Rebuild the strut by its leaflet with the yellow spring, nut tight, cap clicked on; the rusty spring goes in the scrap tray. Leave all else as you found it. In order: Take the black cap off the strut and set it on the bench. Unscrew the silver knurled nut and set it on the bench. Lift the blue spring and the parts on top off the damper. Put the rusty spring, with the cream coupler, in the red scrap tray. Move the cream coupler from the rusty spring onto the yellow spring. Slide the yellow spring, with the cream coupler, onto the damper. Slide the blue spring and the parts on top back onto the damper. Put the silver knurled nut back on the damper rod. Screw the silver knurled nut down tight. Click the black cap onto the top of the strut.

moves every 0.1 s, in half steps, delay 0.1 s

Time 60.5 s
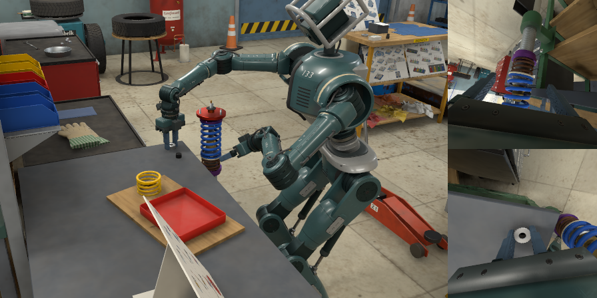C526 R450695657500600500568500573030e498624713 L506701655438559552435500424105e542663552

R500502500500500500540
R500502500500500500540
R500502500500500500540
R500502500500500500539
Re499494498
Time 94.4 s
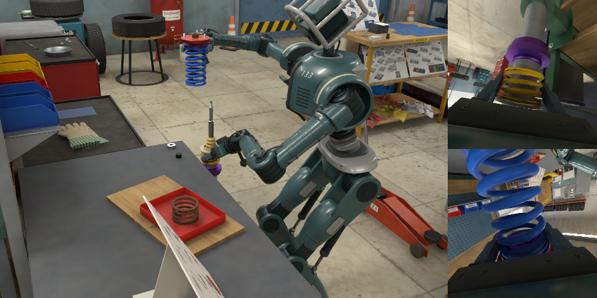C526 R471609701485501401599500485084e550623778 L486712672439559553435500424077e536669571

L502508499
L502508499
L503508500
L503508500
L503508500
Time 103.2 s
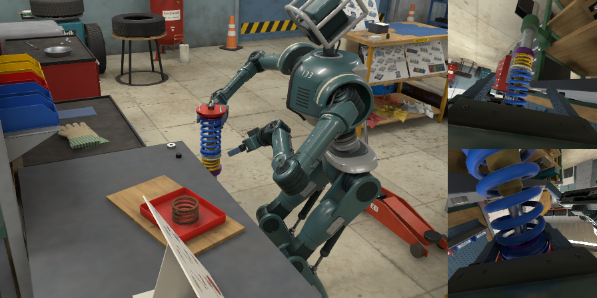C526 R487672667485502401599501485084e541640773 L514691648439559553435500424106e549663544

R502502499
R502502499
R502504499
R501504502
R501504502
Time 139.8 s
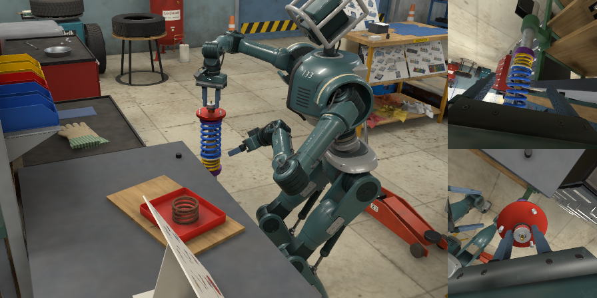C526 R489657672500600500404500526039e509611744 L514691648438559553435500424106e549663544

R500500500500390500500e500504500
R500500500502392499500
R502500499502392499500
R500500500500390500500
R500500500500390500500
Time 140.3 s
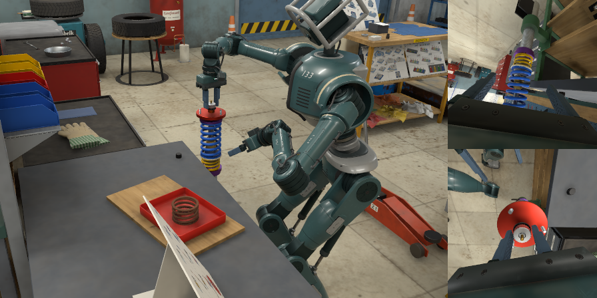C526 R489657672500600499436500423039e508614743 L514691648438559553435500424106e549663544

R500500500502392499500e499500498
R500500500502392499500
R500500500500390500500
R500500500500392500500
R500500500503406500500
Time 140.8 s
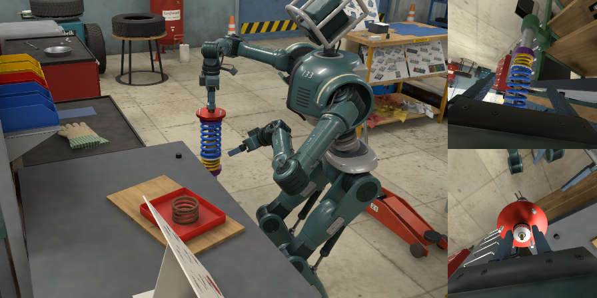C526 R489657672501600499525499403039e508616743 L514691648438559553435500424106e549663544

R500500500503424500500
R500502500500456500500
R500500500500484500500
hold
R500500500
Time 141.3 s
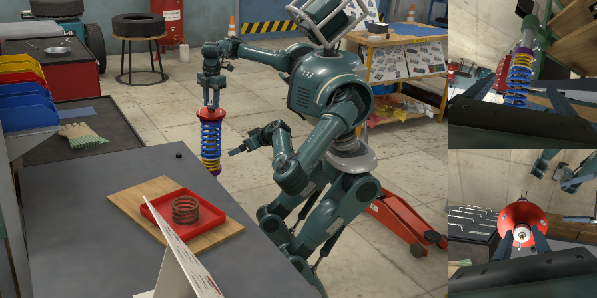C526 R489657672500600500573500432039e508617743 L514691648438559553435500424106e549663544

hold
hold
hold
R500502500
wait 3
R500500500500500500482
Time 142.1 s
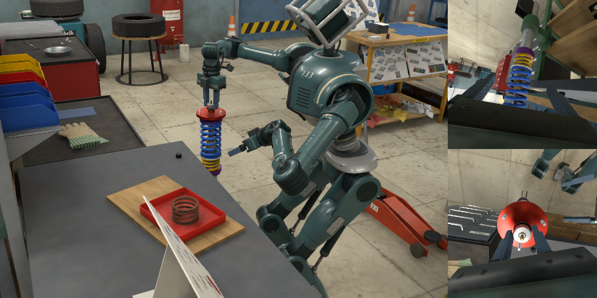C526 R489658672500600500573500432039e508617743 L514691648438559553435500424106e549663544

hold
hold
hold
R500500500500514500500
R500500500500542500500
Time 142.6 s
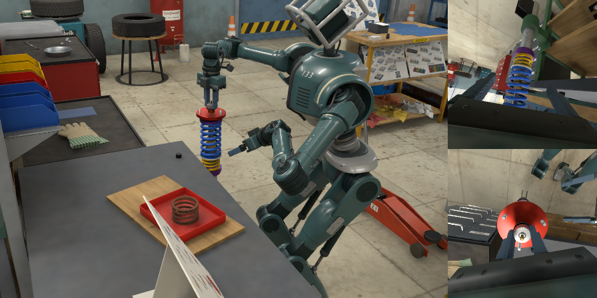C526 R489658672500600500572500431030e508617743 L514691648438559553435500424106e549663544

R500500500498570501500e503492503
R500500500498592501500
R500500500498604501500
R500500500498608501500e504488505
R500498500498610501500
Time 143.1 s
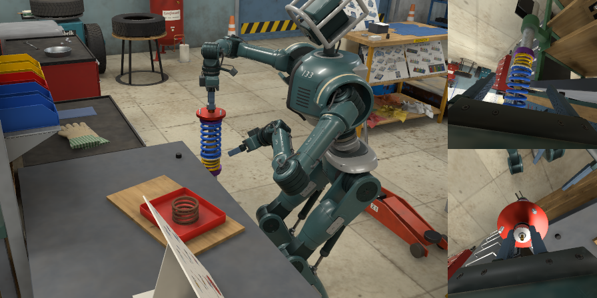C526 R488658672501600500502500400030e508616743 L514691648438559553435500424106e549663544

R502498499498610501500
R502498499497608503500
R500498500498608504500
R500498500500610503500e504488505
R500498500498610501500
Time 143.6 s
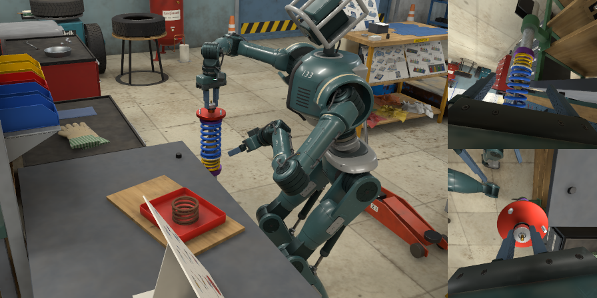C526 R489658672501600500410501457030e509613743 L514691648438559553435500424106e549663544

R499498498498610504500
R499498498500608503500
R499498498500608503500e503484500
R499498498500610503500
R499498498500610503500
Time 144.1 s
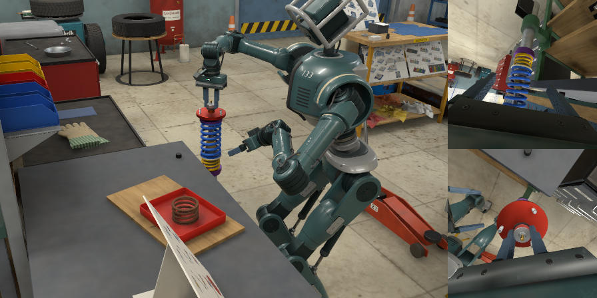C526 R489658672501600500412501548030e509611744 L514691648438559553435500424106e549663544

R499498498500608503500
R497498500501610504500
R497498500501610504500
R498498501501608504500e504480499
R498498501500610503500
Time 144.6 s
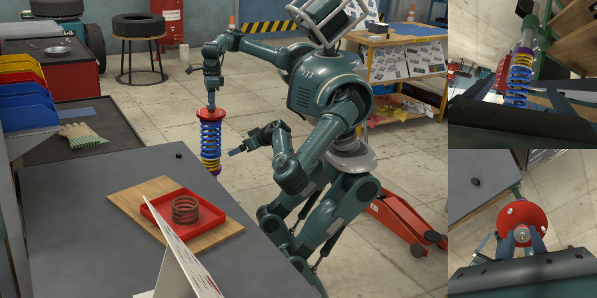C526 R489658672501600500497500600030e509609744 L514691648438559553435500424106e549663544

R498498501501602502500
R498498501501586502500
R498498501501562502500
R498498501501530502500
hold
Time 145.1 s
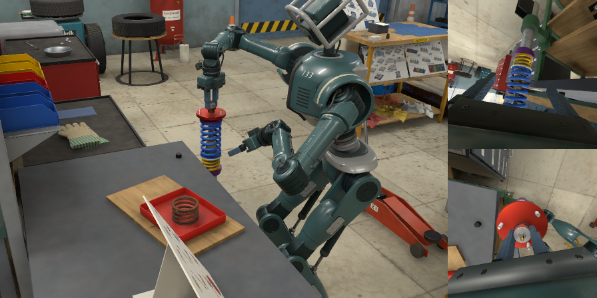C526 R489658672501600500567500574030e510606744 L514691648438559553435500424106e549663544

hold
R498498501501500502510
R498498501501500502509
hold
hold
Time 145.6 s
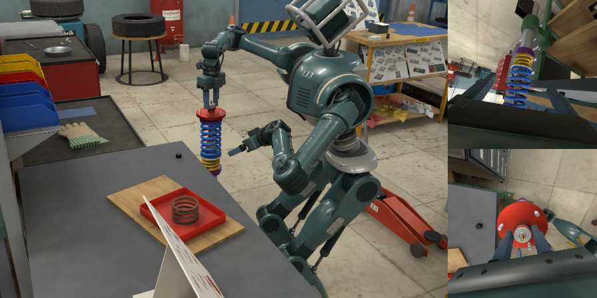C526 R488658672500600500569500573039e510606744 L514691648438559553435500424106e549663544

R500500500501496502500
R500500500500472500500
R502502499500442500500
R502502499502418499500
R500502500502400499500
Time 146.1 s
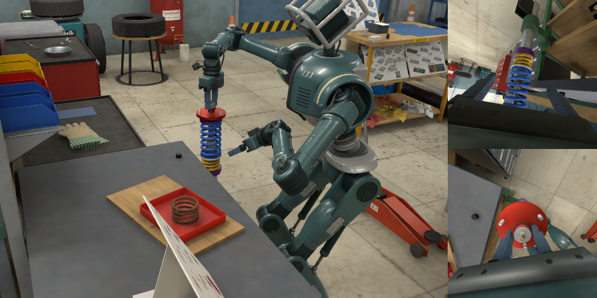C526 R489658672499600500543500590039e510607744 L514691648438559553435500424106e549663544

R500500500500392500500e499506498
R500500500500392500500
R500500500502392499500
R500502500502390499500
R500500500500390500500
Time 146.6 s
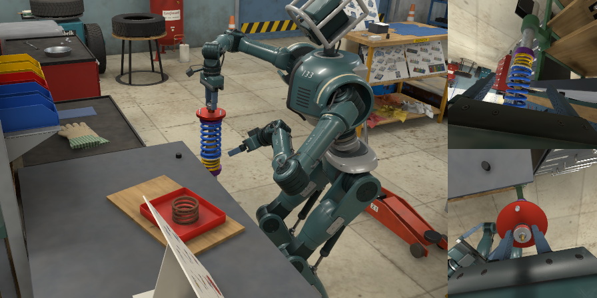C526 R489658672500600500446500584039e509610744 L514691648438559553435500424106e549663544

R500500500500392500500e500502500
R500500500500392500500
R500500500502392499500
R500500500502390499500
R500500500500390500500
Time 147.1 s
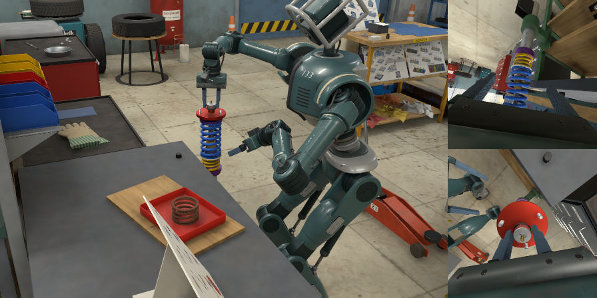C526 R489658672500600500400500496039e509612744 L514691648438559553435500424106e549663544

R500500500500392500500
R500500500502392499500
R500500500502390499500e499502498
R500500500500390500500
R500500500500392500500
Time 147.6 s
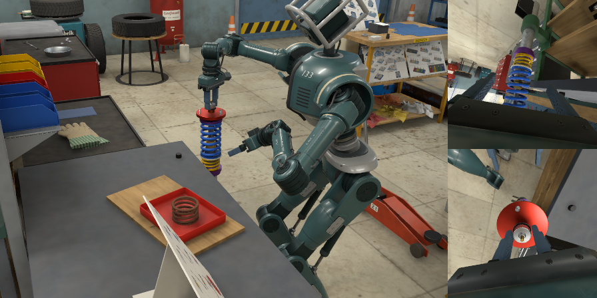C526 R489658672501600500454500411039e508614743 L514691648438559553435500424106e549663544

R500500500502392499500
R500500500502390499500
R500500500500392500500
R500500500500406500500e500500500
R500500500501424502500
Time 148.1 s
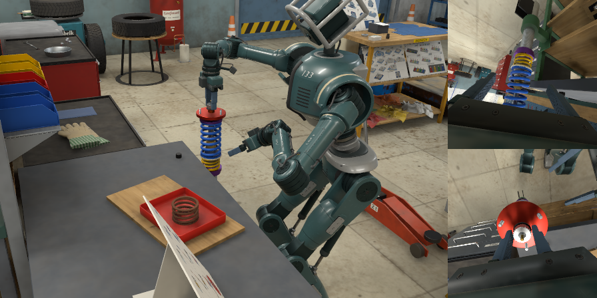C526 R489658672501600500552499414039e508617743 L514691648438559553435500424106e549663544

R500500500501456502500
R500500500500484500500
R500500500
hold
R500500500500502500482
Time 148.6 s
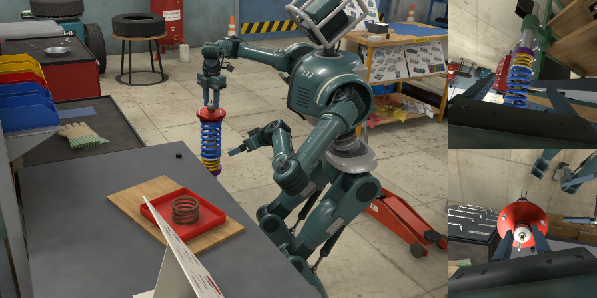C526 R489658672500600500573500432039e508617743 L514691648438559553435500424106e549663544

hold
hold
hold
R500500500500504500500
R500500500500530500500
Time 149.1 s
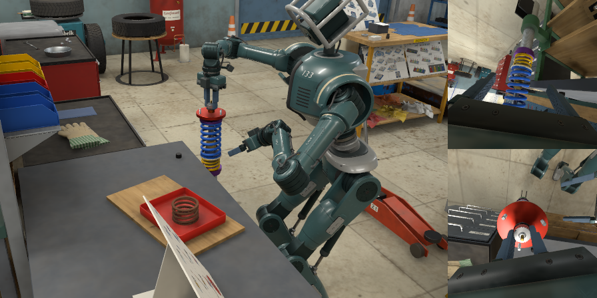C526 R489658672500600500573500431030e508617743 L514691648438559553435500424106e549663544

R500500500500560500500
R500500500500586500500
R502500499500602500500
R502500499498608501500e504486505
R502500499498608501500
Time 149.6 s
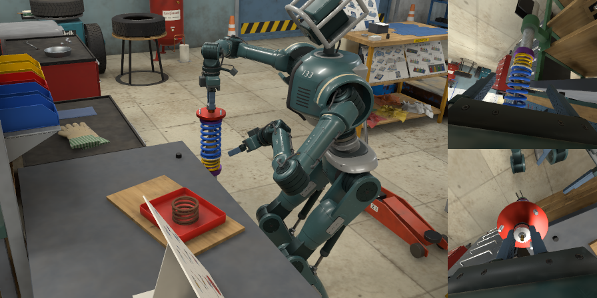C526 R489658672501600500509500400030e508616743 L514691648438559553435500424106e549663544

R502500499498608501500
R502500499498608501500
R502502499498610501500
R502502499498610501500e504490505
R500502497498608501500
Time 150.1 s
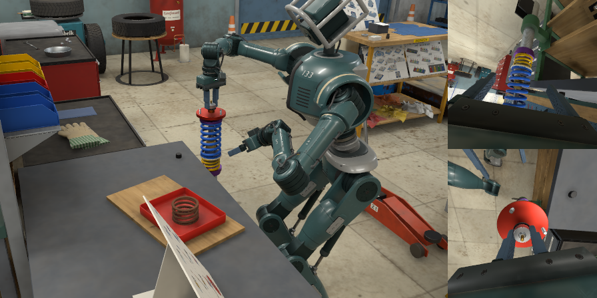C526 R489658672501600500419501442030e508614743 L514691648438559553435500424106e549663544

R500502497498608504500
R500502497498610504500
R500502497500610503500e503490503
R500502497500608503500
R499502498500608503500
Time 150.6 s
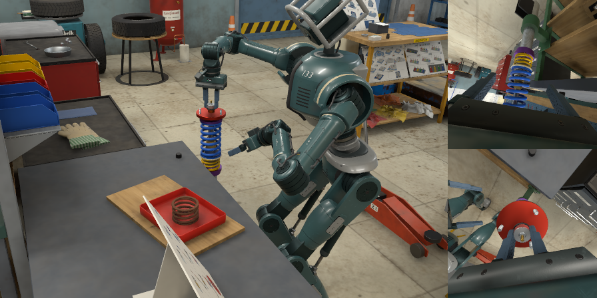C526 R489658672501600500409501541030e509612744 L514691648438559553435500424106e549663544

R499502498500608503500
R499502498500608503500e503486500
R499502498500598503500
R499502498501584504500
R499502498501566504500
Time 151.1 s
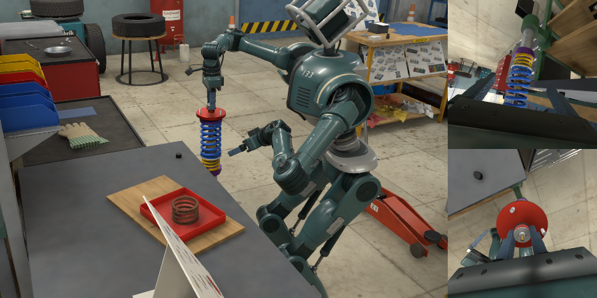C526 R489658672501600500483500598030e509609744 L514691648438559553435500424106e549663544

R499502498500552503500
R499502498501546502500
R500502500501546502500
R500502500500546503500
R500502500501544502500e503490500
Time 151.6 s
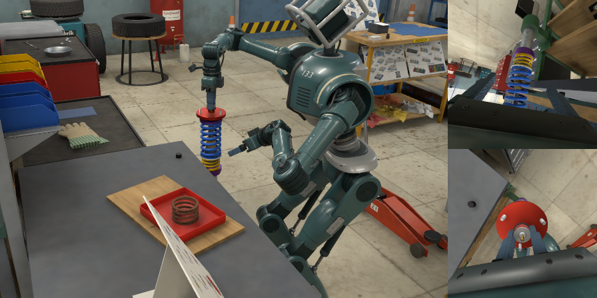C526 R489658672500600500532500595030e510608744 L514691648438559553435500424106e549663544

R500502500501544502500
R500502500501546502500
R500502500501546502500
R500502500500546500500
R500502500500536500500
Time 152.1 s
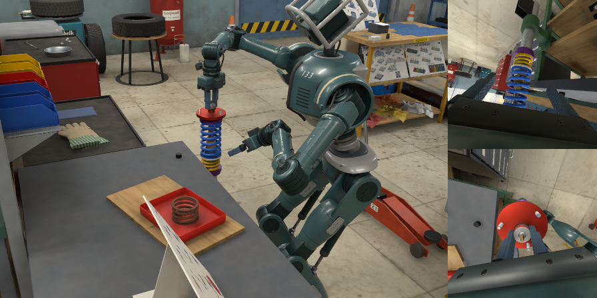C526 R489658672500600500568499574030e510606743 L514691648438559553435500424106e549663544

R500502500500524500500
R500500500500496500500
hold
hold
hold
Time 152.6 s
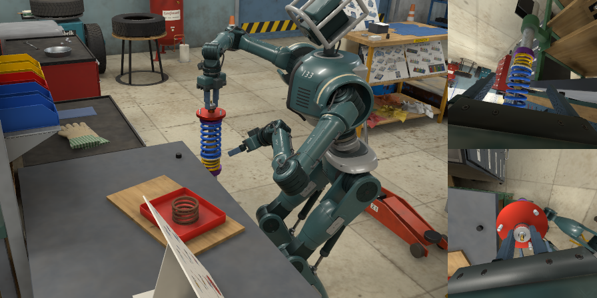C526 R489658672500600500573500569030e510607743 L514691648438559553435500424106e549663544

hold
R500500500500500500511
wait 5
R500498500
R500486500
R500470500
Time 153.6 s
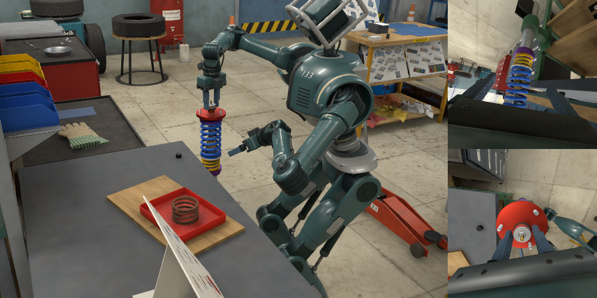C526 R489658672500600500572500569041e510606743 L514691648438559553435500424106e549663544

R497446497
R490432488
R466448460
R443476433500498500500
R431502422
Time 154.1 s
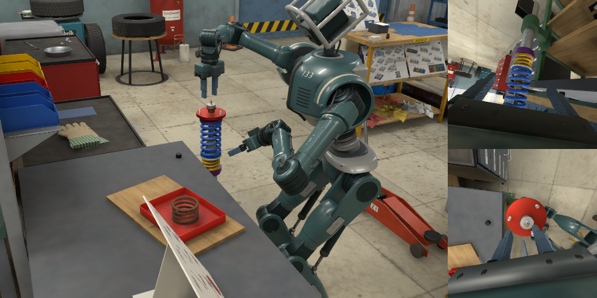C526 R485645668500600500572500569041e509601738 L514691648438559553435500424106e549663544

R431522422500498500500
R438544427500496500500
R443562433
R450576440500496503500
R456584448
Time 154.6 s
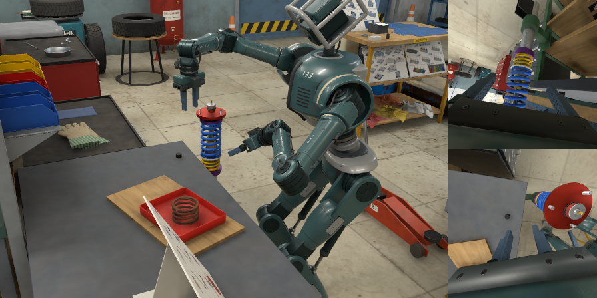C526 R468652647501600500571499571041e501604714 L514691648438559553435500424106e549663544

R464588457498496501500
R473586471
R484582484500498503500
R495572494
R499552498
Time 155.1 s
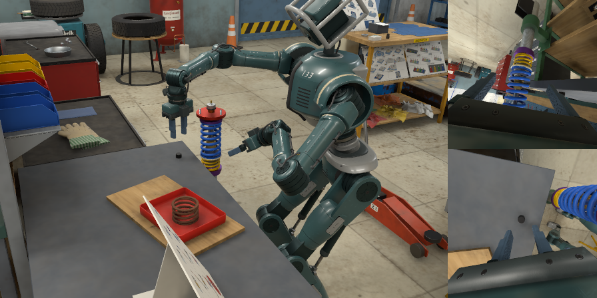C526 R459675637501600501568499573041e498616701 L514691648438559553435500424106e549663544

R500532500
R500516500
hold
hold
R498508501
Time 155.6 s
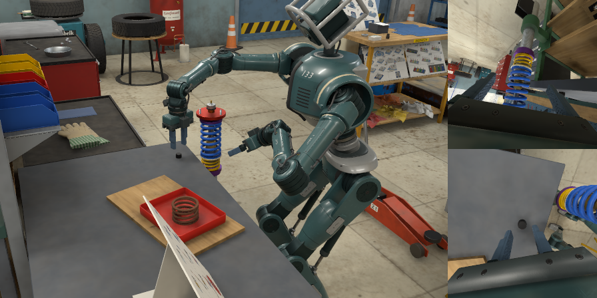C526 R459683637500600500568500573041e498620701 L514691648438559553435500424106e549663544

R498520501
R498532501
R500538500
R500536500
R500528500
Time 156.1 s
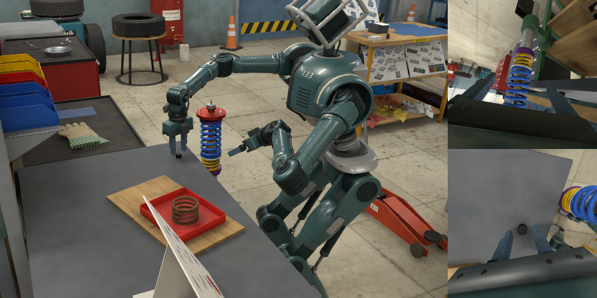C526 R459691637500600501568500573041e498624700 L514691648438559553435500424106e549663544

R500520500
R498512501
hold
R500502500
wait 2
R500500500500500500470
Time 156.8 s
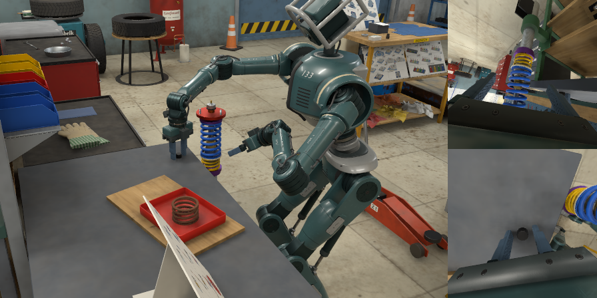C526 R459695637500600500568500573041e498626700 L514691648438559553435500424106e549663544

hold
hold
hold
hold
hold
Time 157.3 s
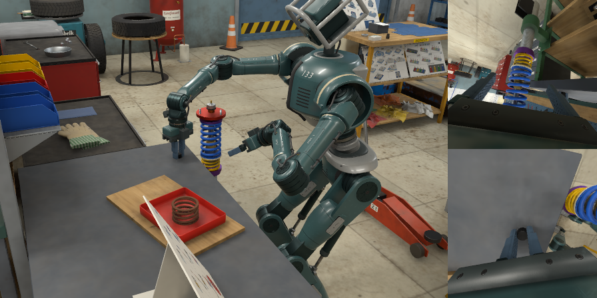C526 R459695637500600500568500573020e498626700 L514691648438559553435500424106e549663544

R500498500
R500492500
R500480500
R500452500
R501424502
R505406506e502444512
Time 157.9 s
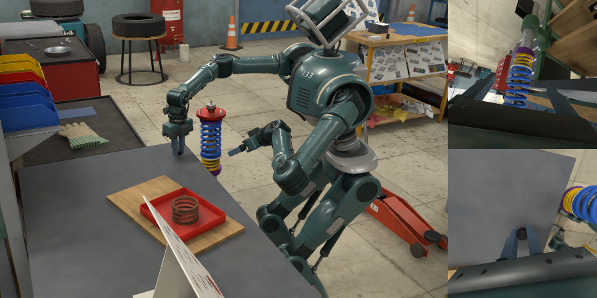C526 R459687637500600500568500573019e498621701 L514691648438559553435500424106e549663544

R513400515
R525402529
R534408540
R540414547
R545420553
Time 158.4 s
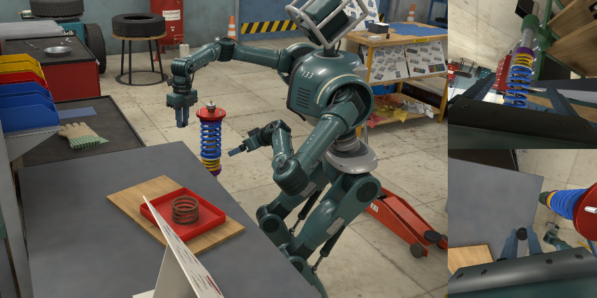C526 R464663643499600500568500573019e499609709 L514691648438559553435500424106e549663544

R552430561
R557442567
R562462573
R565484576
R558502569
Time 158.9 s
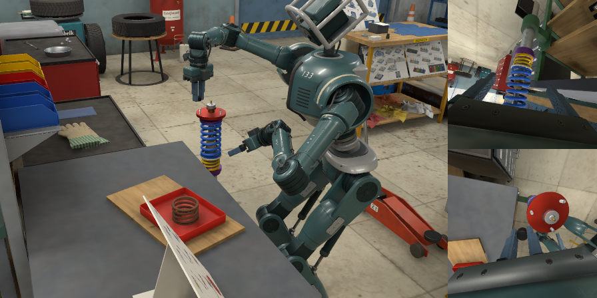C526 R479645660499600500568500573019e505600730 L514691648438558553435500424106e549663544

R544514555
R525518529
R508516509
R500510500
hold
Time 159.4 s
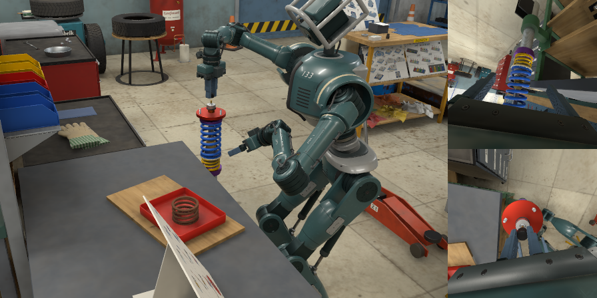C526 R488648672500600501568500573019e511603743 L514691648438559553435500424106e549663544

hold
hold
R498502501
R496506501
R494510502
R497510503
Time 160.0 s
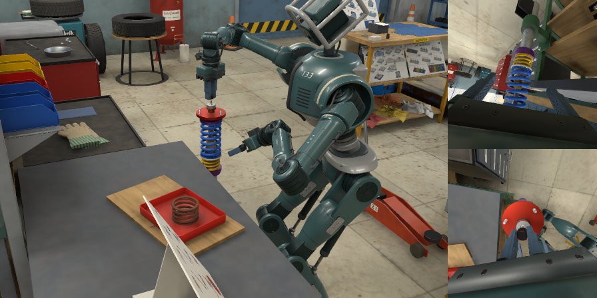C526 R488649672500600501568499573019e511603743 L514691648438559553435500424106e549663544

R498510501
R500510500
R500512500
R500516500
R500522500
